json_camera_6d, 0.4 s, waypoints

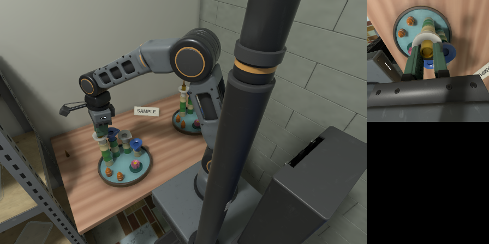R -296 28 726, -16 79 59, -54 -56 62, 20. Base. Camera 704, 4 -76 -65
{"arm": {"position": [-0.296, 0.028, 0.726], "rotation": [-0.824, 0.223, -0.521, -0.545, -0.565, 0.620], "gripper": 0.020}, "base": [0.000, 0.000, 0.000]}

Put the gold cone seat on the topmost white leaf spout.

{"arm": {"position": [-0.296, 0.028, 0.725], "rotation": [-0.824, 0.223, -0.521, -0.545, -0.565, 0.620], "gripper": 0.031}, "base": [0.000, 0.000, 0.000]}
